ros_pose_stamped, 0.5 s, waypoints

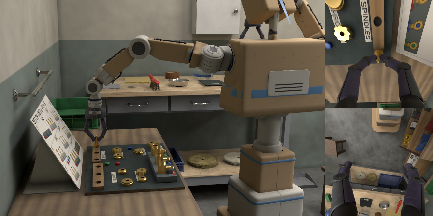R 393 -113 452, 0 0 -100, 0 100 0, 126, tips 0 -74 146, 0 74 147. L 239 731 64, 0 0 -100, 15 99 0, 5, tips 0 10 146, 0 -11 146. Base. Camera -1484 967 609, 93 -29 -23, -30 -95 1
right_pose: {position: {x: 0.3931, y: -0.1134, z: 0.4525}, orientation: {x: 0.000, y: -1.000, z: 0.002, w: 0.001}}
right_gripper: {position: 0.1261}
right_thumb: {thumb_x: 0.0000, thumb_y: -0.0744, thumb_z: 0.1461}
right_index: {index_x: 0.0000, index_y: 0.0736, index_z: 0.1467}
left_pose: {position: {x: 0.2388, y: 0.7312, z: 0.0638}, orientation: {x: -0.075, y: -0.997, z: 0.000, w: 0.001}}
left_gripper: {position: 0.0053}
left_thumb: {thumb_x: 0.0000, thumb_y: 0.0105, thumb_z: 0.1459}
left_index: {index_x: 0.0000, index_y: -0.0114, index_z: 0.1465}
base: {forward: 0.0000, left: 0.0000, turn_left: 0.000}

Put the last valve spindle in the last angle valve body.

right_pose: {position: {x: 0.3927, y: -0.1137, z: 0.4526}, orientation: {x: 0.000, y: -1.000, z: 0.001, w: 0.001}}
left_pose: {position: {x: 0.2292, y: 0.7209, z: 0.0977}, orientation: {x: -0.077, y: -0.997, z: 0.000, w: 0.001}}
left_gripper: {position: 0.0000}
left_thumb: {thumb_x: 0.0000, thumb_y: 0.0003, thumb_z: 0.1405}
left_index: {index_x: 0.0000, index_y: 0.0047, index_z: 0.1391}
base: {forward: 0.0004, left: 0.0000, turn_left: 0.000}
